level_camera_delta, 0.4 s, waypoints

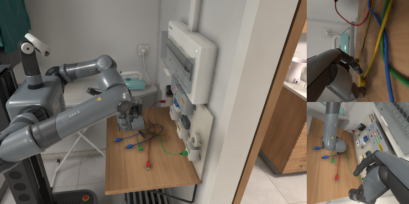R -72 481 677, 5 100 -7, 45 4 89, 18, tips 17 22 123, 26 70 125, 6 44 75, -13 40 67. L -140 797 1098, -63 69 35, -32 18 -93, 17, tips 15 -23 123, 26 -70 125, 6 -43 75, -13 -40 67. Base. Camera 815, 2 50 87, 100 -3 0

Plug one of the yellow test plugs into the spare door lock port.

R500500500500500500501t499500500i500500500m500500499r500500500 L499501501500500500492t502495500i500506500m500500500r500500500 B500500500
